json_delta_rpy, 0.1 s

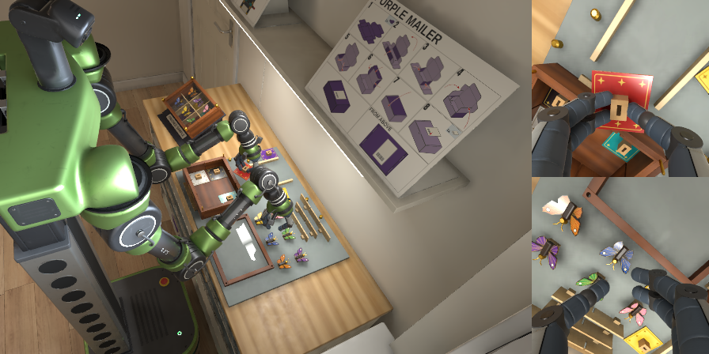R 552 -119 909, 0 0 -100, -71 71 0, 24, tips 0 -21 145, 12 20 147, -12 20 147. L 562 178 904, -2 14 -99, 52 -85 -13, 13, tips 0 14 145, 12 -16 146, -12 -16 146. Base. Camera 108 -701 1982, 36 56 -75, 90 -42 11

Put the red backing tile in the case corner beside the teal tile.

{"left": {"position": {"x": -21.8, "y": -6.8, "z": 2.6}, "rotation": {"roll": 0.0, "pitch": -0.4, "yaw": -4.1}, "grip": 0.00}}
